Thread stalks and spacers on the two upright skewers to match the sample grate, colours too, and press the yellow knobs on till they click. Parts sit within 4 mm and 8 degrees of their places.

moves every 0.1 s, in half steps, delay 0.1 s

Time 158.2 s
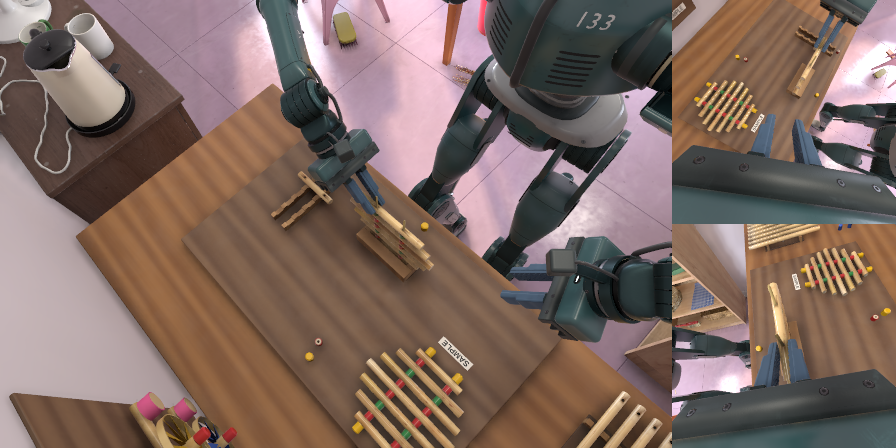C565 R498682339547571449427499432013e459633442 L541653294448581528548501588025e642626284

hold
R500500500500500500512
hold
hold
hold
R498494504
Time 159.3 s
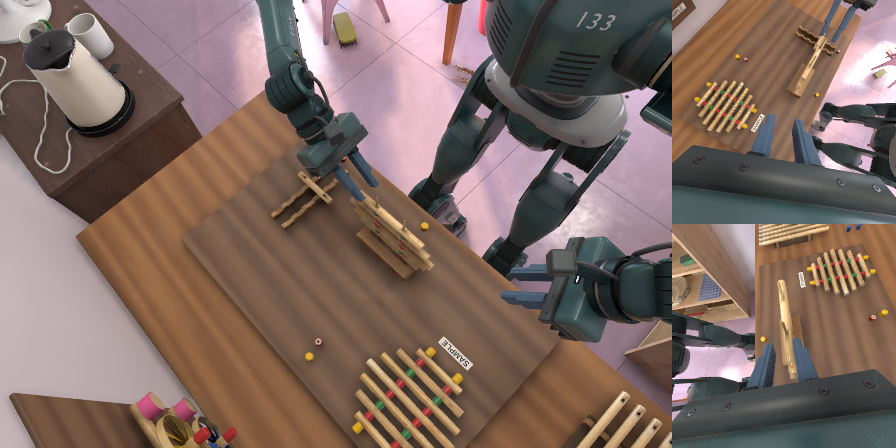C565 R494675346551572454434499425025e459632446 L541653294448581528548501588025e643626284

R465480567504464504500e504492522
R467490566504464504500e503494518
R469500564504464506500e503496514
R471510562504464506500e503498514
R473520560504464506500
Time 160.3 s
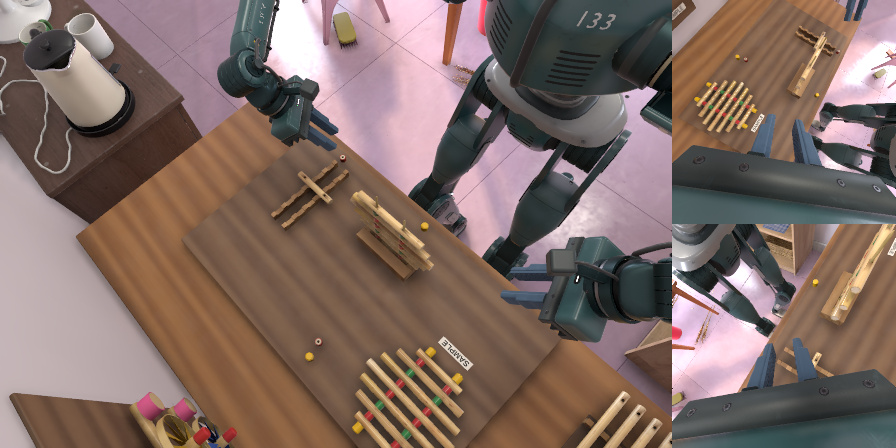C565 R479683378558582495493498400025e461633455 L541653294448581528548501588025e643626284

R498568530501466512500
R500562526499466510500
R500552524499466510500e499504492
R500544522497466510500
R501540518497466510500
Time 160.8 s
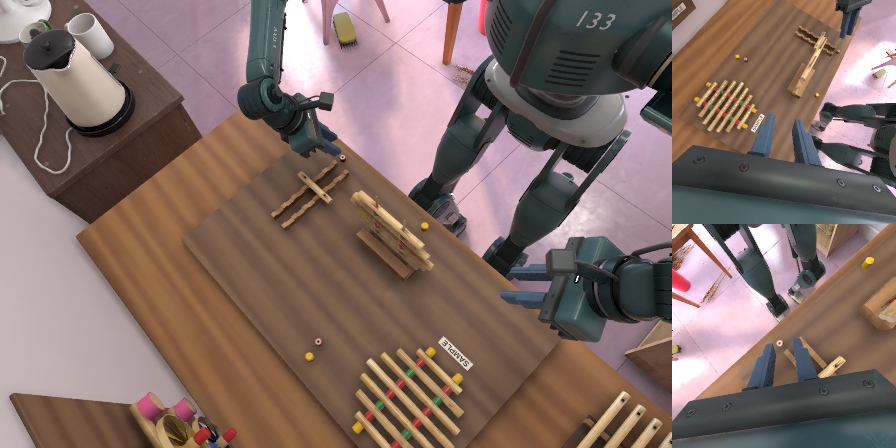C565 R478700385548587512525499403025e460637453 L541653294448581528548501588025e643626284

R503542516497466510500
R505536512497472508500
R505528508498484504500
R504518504
R500508502500498500500
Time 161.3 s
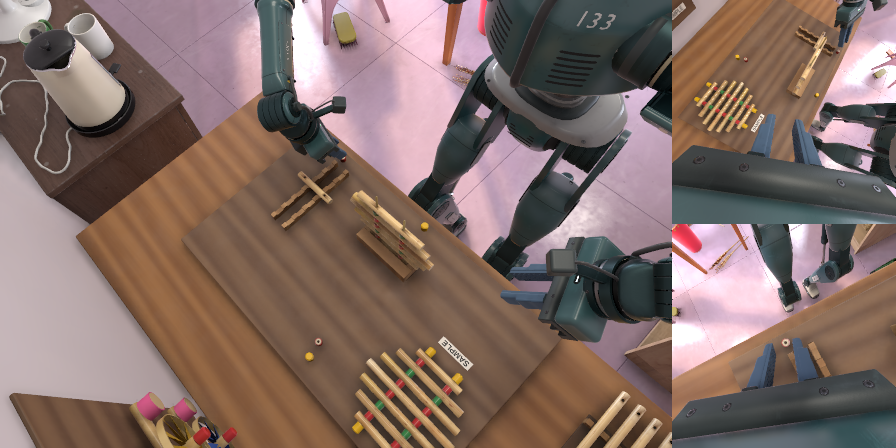C565 R479709389539590520547499412025e460639451 L541653294448581528548501588025e643626284

hold
hold
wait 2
R504512500
R508526501
R508536503
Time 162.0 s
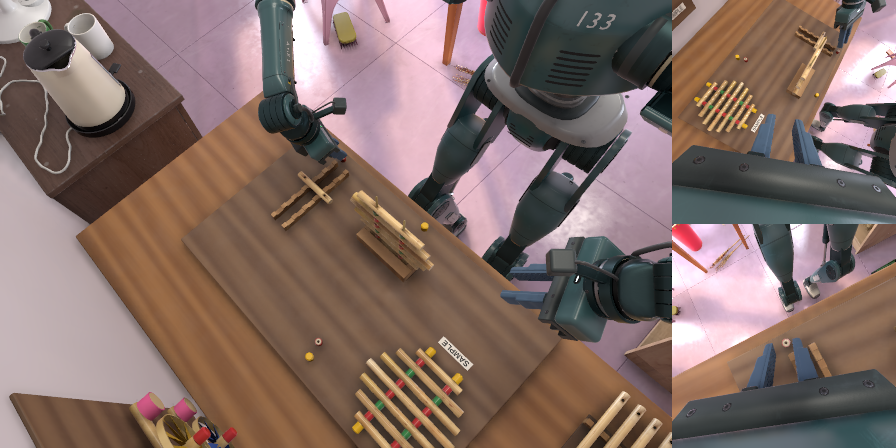C565 R479710389539590520547499412025e460640450 L541653294448581528548501588025e643626284

R508536503500502502500
R506528502
R504516502
hold
hold
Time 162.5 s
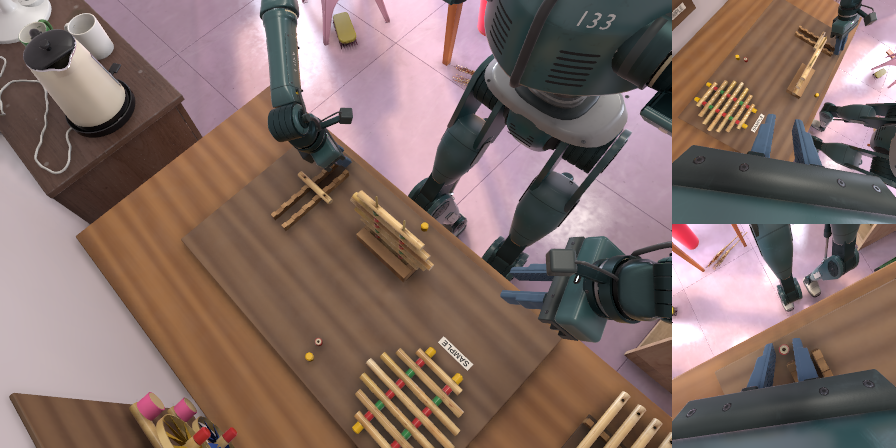C565 R481718389538590520547500411025e461643450 L541653294448581528548501588025e643626284

R500500500
hold
R500500500500500500475
hold
hold
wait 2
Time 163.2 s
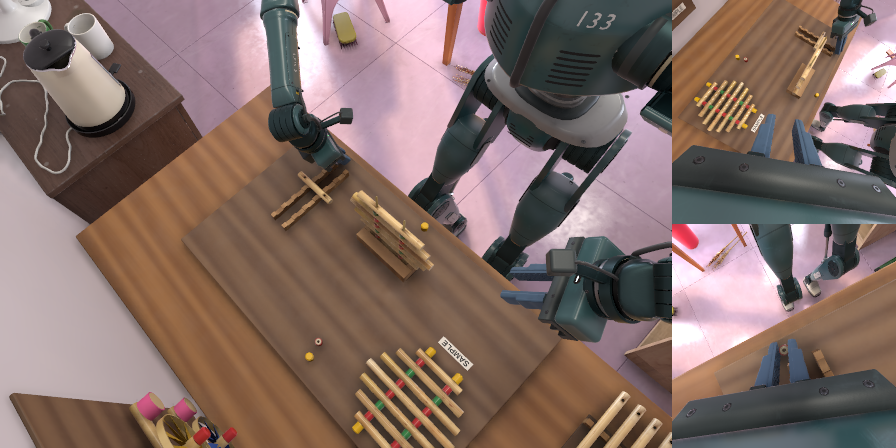C565 R481718389538590520547500411013e461643450 L541653294448581528548501588025e643626284

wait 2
R500498500
R500494500
R498486498
R498476496500504500500
R500456494500514500500
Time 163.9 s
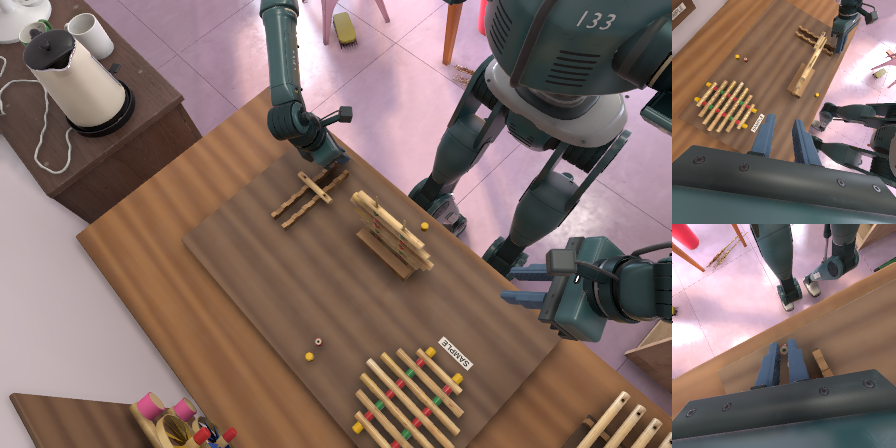C565 R480716389538590520546500411012e461643450 L541653294448581528548501588025e643626284

R507440491500524500500
R513440485500530500500
R518448479500534500500
R520452472500536502500e500478506
R521450462500536502500
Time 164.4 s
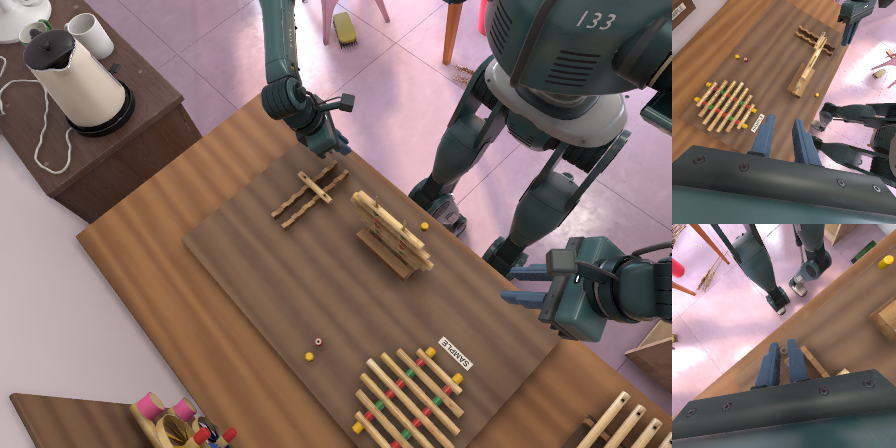C565 R483702385541591509523499403012e461638454 L541653294448581528548501588025e643626284

R522446446500536500500
R521442433500536500500
R520438423500536500500
R521434417498536500500
R519436417498536500500
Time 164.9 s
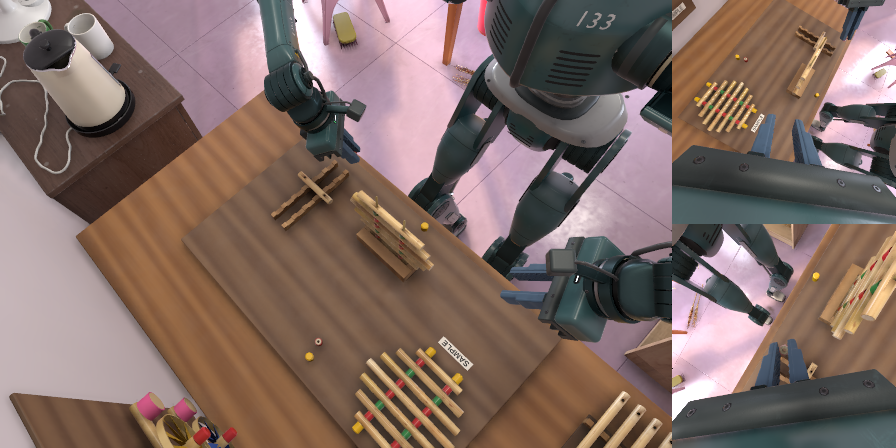C565 R489686369542591495490500401012e460633448 L541653294448581528548501588025e643626284

R518438419498536498500e500466448
R518440421500536498500e502468448 Le498504498
R518442423500536498500e504468446
R515452433498532500500e506470452
R513466443498526500500
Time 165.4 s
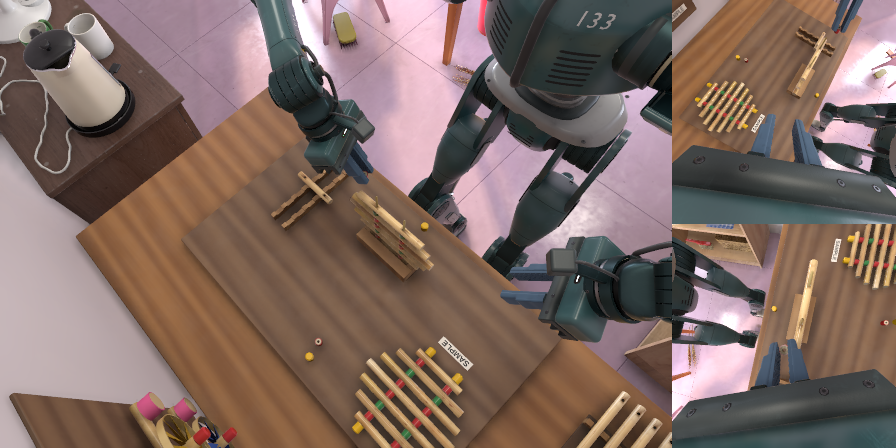C565 R495670348539590482458500409012e460625434 L541653294448581528548501588025e642627284

R507480460498518500500
R504494476500512500500
R503500490
hold
hold
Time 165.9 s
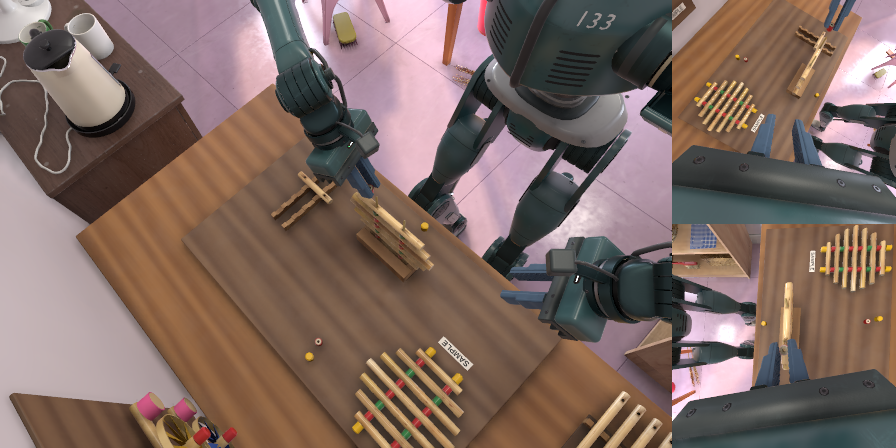C565 R497667340536590476447499415012e461622427 L541653294448581528548501588025e642627284

hold
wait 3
R506500496
R511502493
R513506491
R511512493
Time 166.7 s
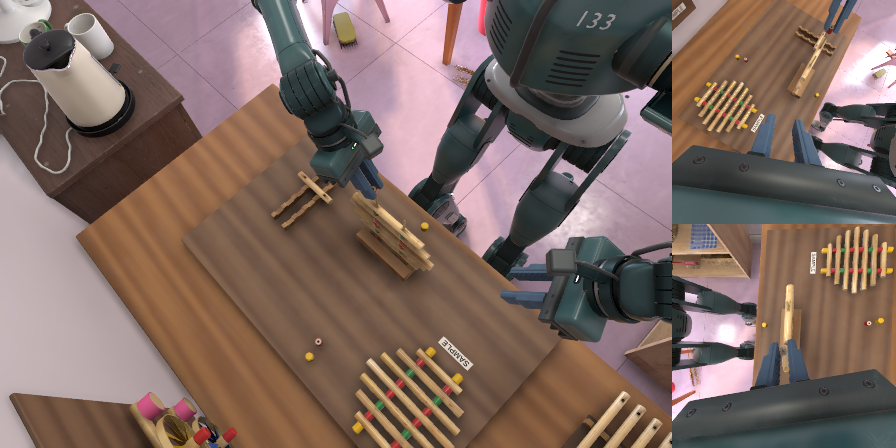C565 R498667340536590477447499415012e461622426 L541653294448581528548501588025e642627284

R508516497
R502516498
R500512500
R500506500
hold
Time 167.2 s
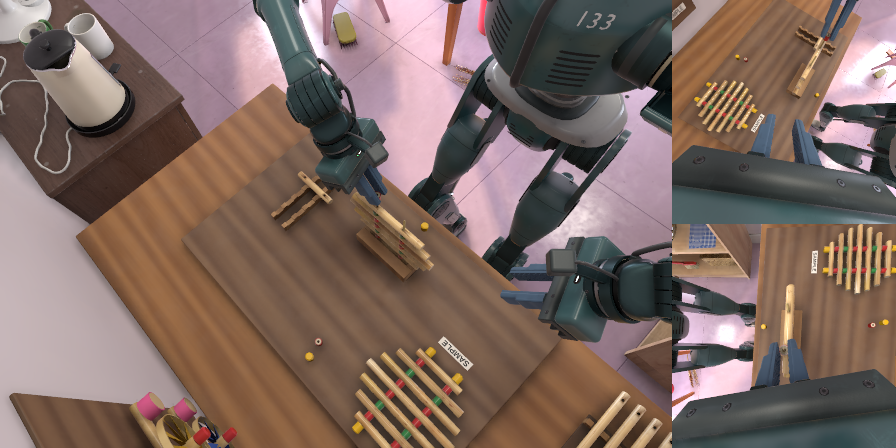C565 R499670339536590477447499415012e461623425 L541653294448581528548501588025e642627284

hold
R500510500
R500522500
R500532500
R500534500
R500528502
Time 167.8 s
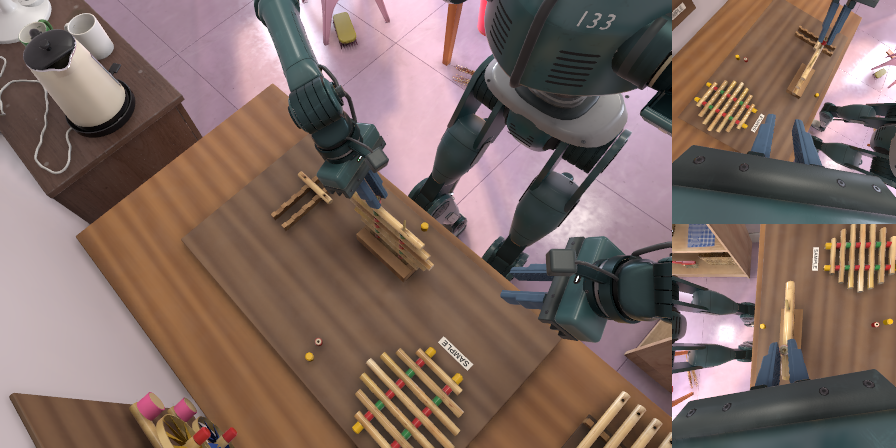C565 R499675339537590477447499415012e461625425 L541653294448581528548501588025e642627284

R500518500
hold
R500504500500500500500
hold
hold
R500500500
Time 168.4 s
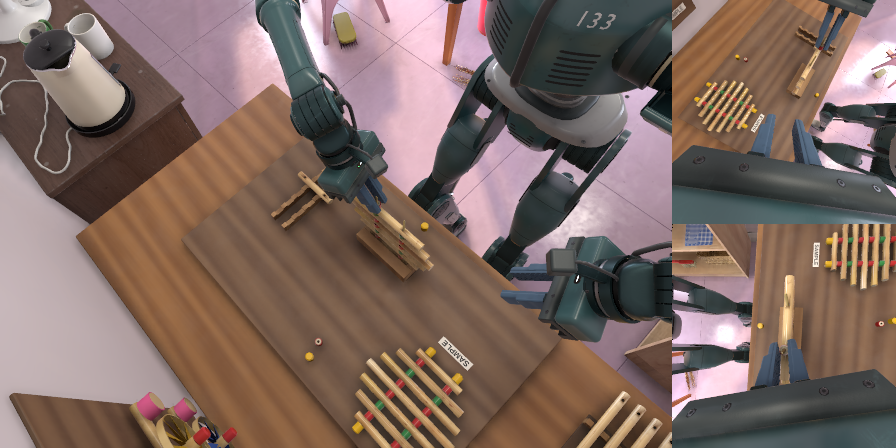C565 R499678339537590476447499415012e461627425 L541653294448581528548501588025e642627284

hold
hold
hold
R500500500500500500513
hold
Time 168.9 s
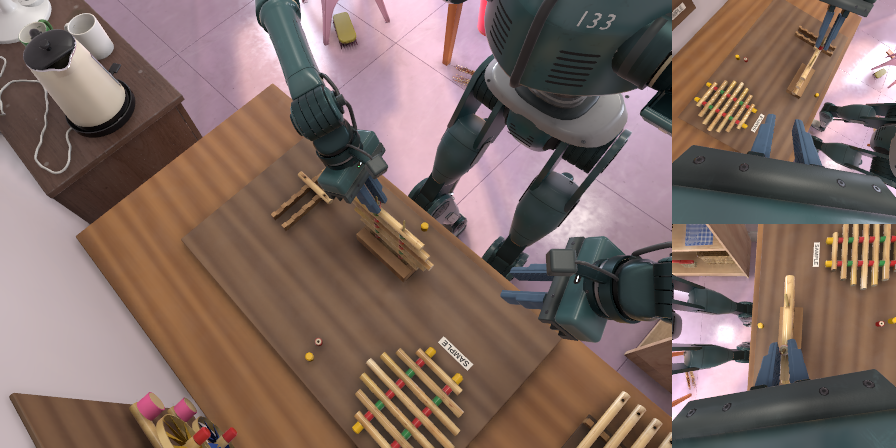C565 R499678339537590476447499415012e461627425 L541653294448581528548501588025e642627284

hold
hold
R498496502 L496502500500498498500
R494488506500502500500 L484510501498494498500
R483474513500506500500 L468524499498490498500
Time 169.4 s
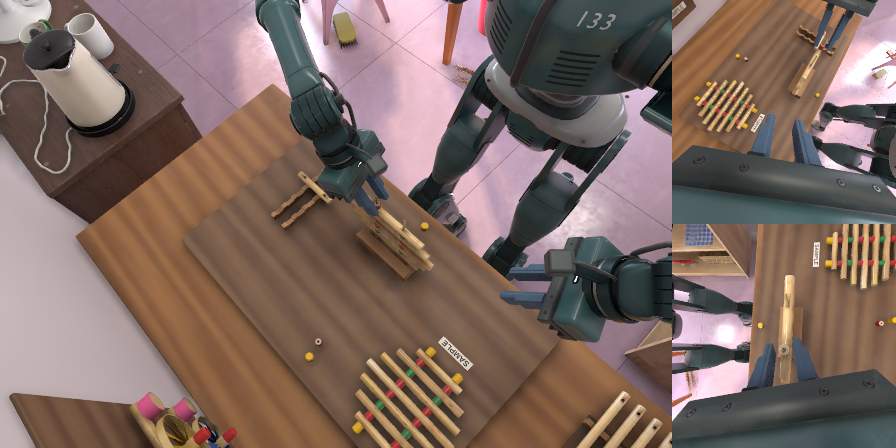C565 R499678339537590476447499415025e461627425 L540654294448581527547500588025e642627284

R464462527500514500500 L446540500498482496500
R445456542500522500500 L426552498498472496500
R431460555498530498500 L416558497498468496500
R431462565496534496500 L414562495498466494500
R440462573493532491500 L412564493496464494500
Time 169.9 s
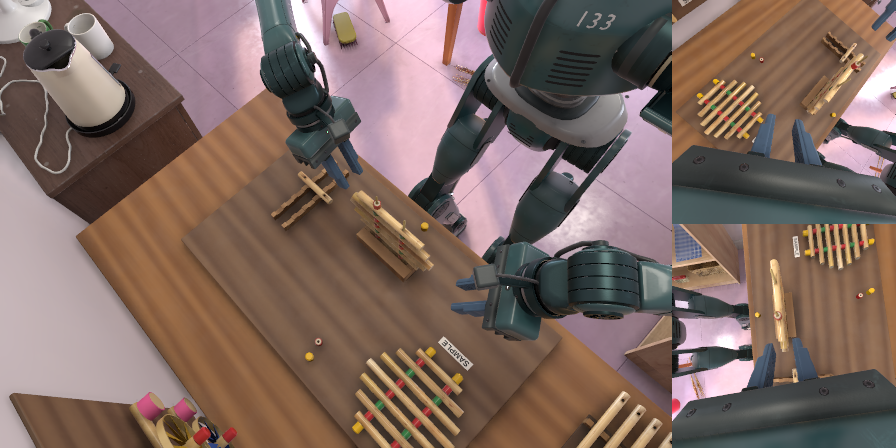C565 R488669347533590470435499424025e459624439 L525664293447583517530500595025e629628280

R448458578487530489500 L412566491496464494500
R454458579487530489500 L417566489498464496500e407508503
R456458573489530491500 L417566489500464496500
R459464559492526495500 L414564491500464496500
R464472543496520498500 L412564491498464494500
